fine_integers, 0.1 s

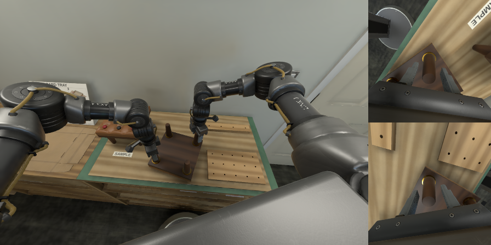R 510 -207 148, 0 1 -100, -99 -13 0, 56. L 470 42 148, 0 -2 -100, 99 11 0, 56. Base. Head -16 49. Camera 125 -21 745, 63 -18 -75, -27 -96 0
51023,-20698,14794,-23536,20708,82,5579,46983,4186,14810,20823,23367,-173,5578,0,0,0,-2771,8498

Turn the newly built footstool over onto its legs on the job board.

51045,-20491,14981,-23315,19643,1616,5578,46964,3989,14988,19573,23140,-1437,5578,6,-1,0,-2761,8498
